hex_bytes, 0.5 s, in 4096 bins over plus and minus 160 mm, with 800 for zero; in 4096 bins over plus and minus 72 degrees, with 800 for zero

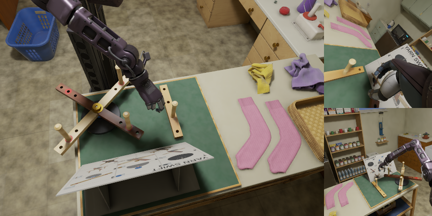R -4 640 395, -1 100 0, 76 1 -65, 37, tips 13 14 105, 20 64 106, 5 64 105, -8 34 55, -18 33 50. Base. Camera 1678, 4 86 51, 100 -4 0

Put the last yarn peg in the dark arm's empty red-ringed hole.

BB298D9278077FC9308A3800800800800800800800800800800800800800800800800800800
